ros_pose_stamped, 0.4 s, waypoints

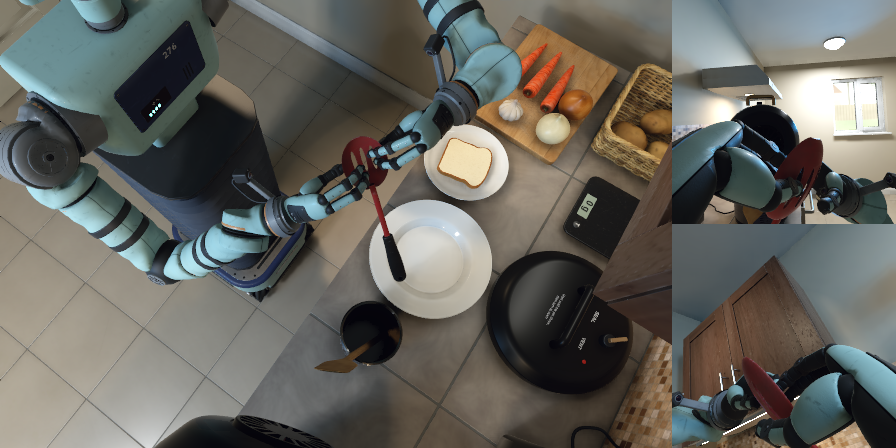R 487 7 389, 24 97 9, 71 -23 66, 27, tips 13 19 105, 18 59 105, 3 59 105. L 505 42 410, -57 -64 -51, -41 77 -50, 0, tips 13 -35 104, 18 -45 105, 2 -44 104. Camera 627 -237 989, -18 26 -95, 82 57 0
right_pose: {position: {x: 0.4871, y: 0.0074, z: 0.3891}, orientation: {x: -0.348, y: -0.580, z: -0.703, w: 0.219}}
right_gripper: {position: 0.0272}
right_thumb: {thumb_x: 0.0126, thumb_y: 0.0193, thumb_z: 0.1047}
right_index: {index_x: 0.0177, index_y: 0.0591, index_z: 0.1051}
right_middle: {middle_x: 0.0035, middle_y: 0.0592, middle_z: 0.1051}
left_pose: {position: {x: 0.5051, y: 0.0415, z: 0.4097}, orientation: {x: 0.095, y: -0.865, z: 0.329, w: 0.367}}
left_gripper: {position: 0.0000}
left_thumb: {thumb_x: 0.0127, thumb_y: -0.0346, thumb_z: 0.1038}
left_index: {index_x: 0.0178, index_y: -0.0455, index_z: 0.1055}
left_middle: {middle_x: 0.0020, middle_y: -0.0436, middle_z: 0.1039}

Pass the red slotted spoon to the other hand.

right_pose: {position: {x: 0.4873, y: 0.0070, z: 0.3890}, orientation: {x: -0.348, y: -0.580, z: -0.703, w: 0.219}}
right_gripper: {position: 0.0135}
right_thumb: {thumb_x: 0.0127, thumb_y: 0.0273, thumb_z: 0.1048}
right_index: {index_x: 0.0177, index_y: 0.0533, index_z: 0.1052}
right_middle: {middle_x: 0.0035, middle_y: 0.0516, middle_z: 0.1052}
left_pose: {position: {x: 0.5052, y: 0.0411, z: 0.4093}, orientation: {x: 0.094, y: -0.865, z: 0.330, w: 0.367}}
left_gripper: {position: 0.0003}
left_thumb: {thumb_x: 0.0167, thumb_y: -0.0637, thumb_z: 0.0868}
left_index: {index_x: 0.0153, index_y: -0.0235, index_z: 0.0936}
left_middle: {middle_x: 0.0043, middle_y: -0.0342, middle_z: 0.0985}
